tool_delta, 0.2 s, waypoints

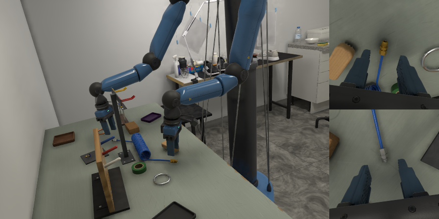R -359 555 1220, 10 99 -4, -37 0 -93, 46. L -38 555 950, -9 99 4, -35 1 -94, 46. Base. Camera 622, -5 36 93, 99 13 0

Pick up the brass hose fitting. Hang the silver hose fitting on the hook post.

R499500510 L501500510 B501500500
